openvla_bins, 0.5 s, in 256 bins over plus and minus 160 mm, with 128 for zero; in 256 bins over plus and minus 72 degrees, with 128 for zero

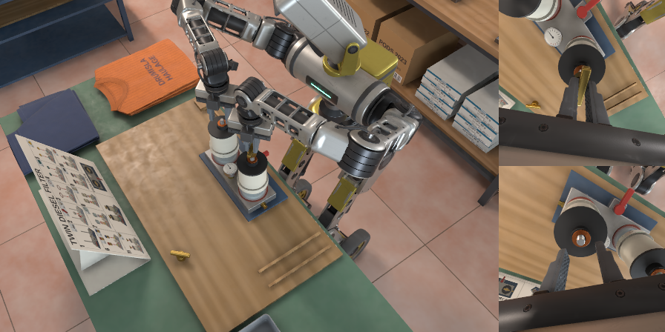R -85 -140 1334, 2 58 81, 96 22 -18, 38. L 7 -51 1243, 2 56 83, 96 23 -18, 11. Base. Camera 1262, -2 -57 -82

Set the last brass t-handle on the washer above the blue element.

103 199 105 113 123 129 88 129 133 132 134 129 127 1 128 128 128
